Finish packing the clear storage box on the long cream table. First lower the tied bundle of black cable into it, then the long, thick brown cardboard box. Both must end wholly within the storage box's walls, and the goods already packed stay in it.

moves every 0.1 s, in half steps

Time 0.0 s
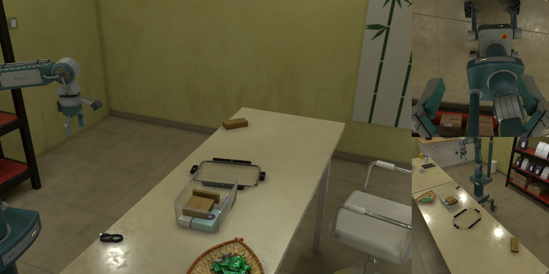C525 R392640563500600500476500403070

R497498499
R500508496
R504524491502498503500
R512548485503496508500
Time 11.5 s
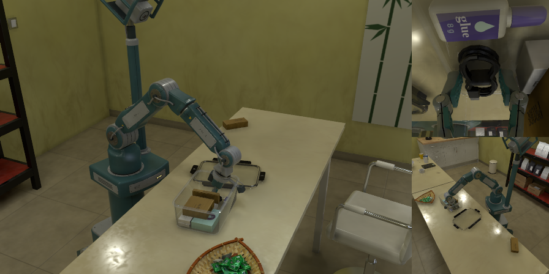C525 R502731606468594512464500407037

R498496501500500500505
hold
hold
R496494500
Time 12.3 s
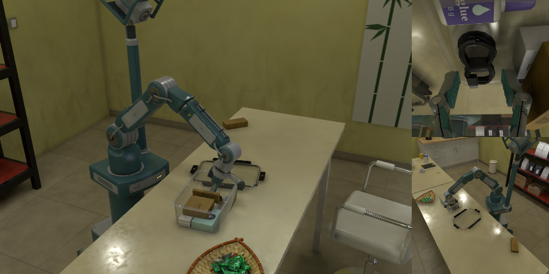C525 R502725606468594512464500407042

R499408498
R500392500
R499394510
R503422547499494498500
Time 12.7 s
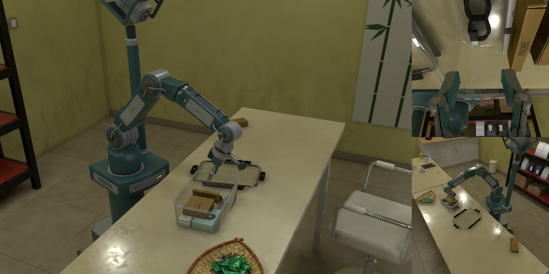C525 R502704607468594512464500407042

R510456588499490494521
R513484612499488494500
R513500619499486494525
R514508621499486494500
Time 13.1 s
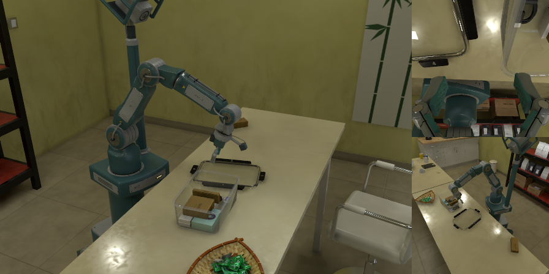C525 R505699629471595508473500404069

R512508622499486494500
R511510620500486493500
R513510619500486493500
R514510618500486493500
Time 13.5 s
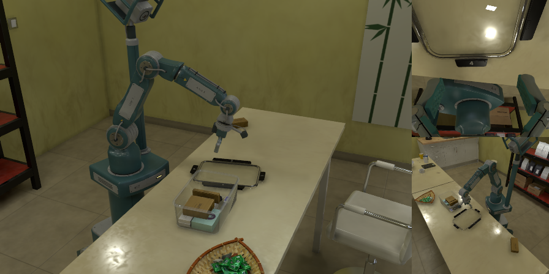C525 R509702656475597504483499401070

R514510621500486493500
R512510622500486493500
R514510621502486492500
R513510619502486492500
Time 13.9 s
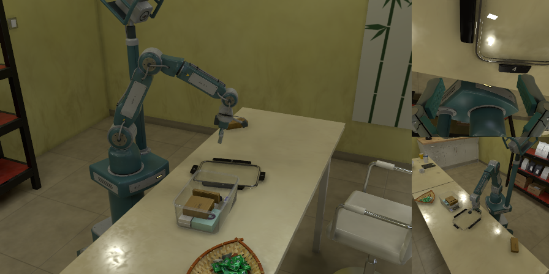C525 R511704679479598501493499400070

R514512621500486493500
R514512621500486493500
R514510621502486492500
R514510621502486492500
